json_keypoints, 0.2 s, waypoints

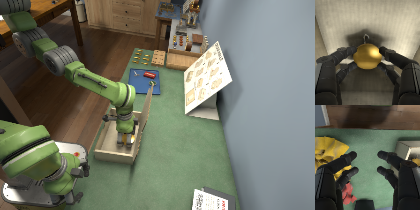R 472 -305 954, 7 14 -99, -2 99 14, 40, tips 19 -28 147, 18 28 147, -18 28 147, -18 -28 147. L 576 -60 852, 7 0 -100, 2 100 0, 42, tips 18 29 146, 18 -29 146, -18 -29 146, -18 29 146. Base. Camera 661 -483 1495, 4 71 -70, 99 7 12
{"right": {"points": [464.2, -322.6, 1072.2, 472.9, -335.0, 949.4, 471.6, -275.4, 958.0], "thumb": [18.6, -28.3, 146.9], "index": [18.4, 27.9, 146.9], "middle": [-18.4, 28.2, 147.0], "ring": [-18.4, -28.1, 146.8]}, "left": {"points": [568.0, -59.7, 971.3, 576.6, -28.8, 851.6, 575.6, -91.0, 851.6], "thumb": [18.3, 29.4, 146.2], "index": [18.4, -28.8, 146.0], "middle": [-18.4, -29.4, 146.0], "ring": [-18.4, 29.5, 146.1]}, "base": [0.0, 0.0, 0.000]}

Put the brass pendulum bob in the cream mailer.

{"right": {"points": [464.3, -323.5, 1071.7, 473.0, -336.0, 948.9, 471.7, -276.2, 957.6], "thumb": [18.6, -28.4, 146.9], "index": [18.4, 27.1, 146.9], "middle": [-18.4, 28.3, 146.9], "ring": [-18.4, -28.2, 146.8]}, "left": {"points": [568.6, -59.0, 959.2, 578.1, -35.8, 839.5, 577.3, -83.7, 839.7], "thumb": [18.1, 19.0, 143.6], "index": [18.4, -13.4, 142.3], "middle": [-18.4, -13.0, 141.6], "ring": [-18.4, 12.4, 141.6]}, "base": [-0.6, -0.1, 0.000]}
